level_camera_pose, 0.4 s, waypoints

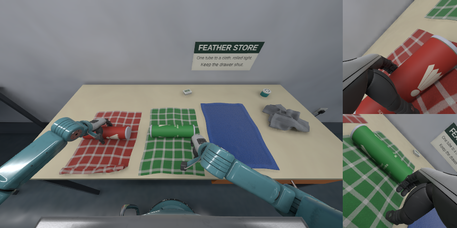R 106 504 216, 0 100 2, 0 -2 100, 49, tips 15 15 125, 21 79 126, 4 79 125. L -352 537 331, -1 100 0, 0 0 -100, 90, tips 15 6 124, 21 -99 125, 4 -99 125. Base. Head 0 49. Camera 1372, 0 75 66, 100 0 0
R526626304500600502500498600049t500500500i500500500m500500500 L412634333499600500500500400090t500500500i500500500m500500500 B500500500 E500500

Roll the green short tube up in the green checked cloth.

L412628332499600500500500400090i500499500
